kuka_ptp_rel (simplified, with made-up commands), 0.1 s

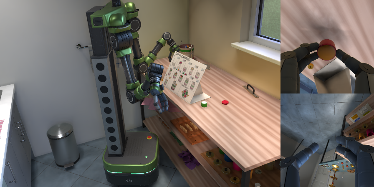R joints 46 9 133 -38 -89 -128, 352 -622 1013, 28 -42 -87, 36 88 -31, 36, tips 0 -27 145, 12 26 147, -12 26 147. L joints 36 1 132 32 -103 144, 409 388 908, 0 -1 -100, 96 -28 0, 33, tips 0 25 144, 12 -25 146, -12 -24 146. Torso joints 559. Base. Camera 452 -1870 1762, -15 88 -45, 99 12 -9

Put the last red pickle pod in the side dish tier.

R: GRIP(36.0)
L: PTP_REL {A1 1.71, A2 3.79, A3 -2.54, A4 1.21, A5 -2.04, A6 -0.43}
L: GRIP(17.9)
